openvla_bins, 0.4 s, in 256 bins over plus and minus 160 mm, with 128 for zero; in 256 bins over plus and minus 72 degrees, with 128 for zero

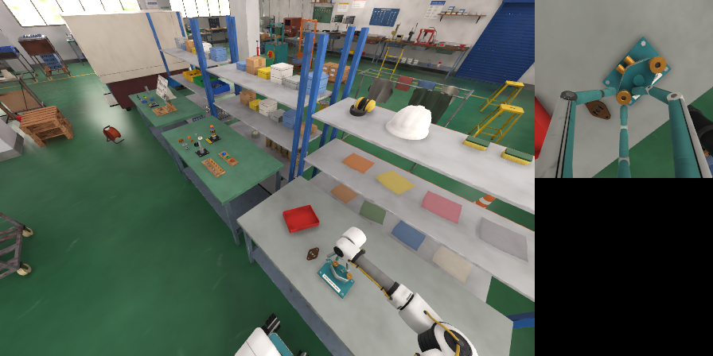R 372 467 974, 0 71 70, -57 58 -58, 36, tips 0 -24 199, 21 12 200, -21 12 200. Base. Camera 1987, 0 -71 -71

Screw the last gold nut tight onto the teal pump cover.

127 128 128 128 73 73 34 128 133 128 123 125 128 131 126 128 128 128 128
